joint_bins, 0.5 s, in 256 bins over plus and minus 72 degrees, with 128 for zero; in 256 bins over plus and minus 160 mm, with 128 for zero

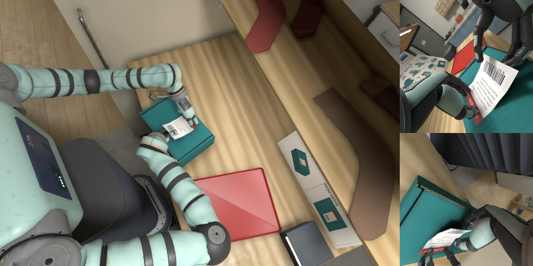R joints 66 37 -84 119 52 -61 -42, 385 27 118, 82 26 -51, -56 55 -62, 29, tips 12 19 105, 18 59 106, 3 60 105. L joints 38 20 -29 88 87 -92 -15, 473 43 96, 6 -1 -100, -15 99 -2, 32, tips 12 -17 104, 17 -61 106, 3 -62 105. Torso joints 349. Base. Camera 281 -315 912, 23 33 -92, 85 -53 2

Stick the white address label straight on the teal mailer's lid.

128 128 128 128 128 128 128 89 128 128 128 128 128 128 129 128 128 124 129 126 136 127 127 133 102 130 128 128 128 128 127 128 128 128 128 128 128 128
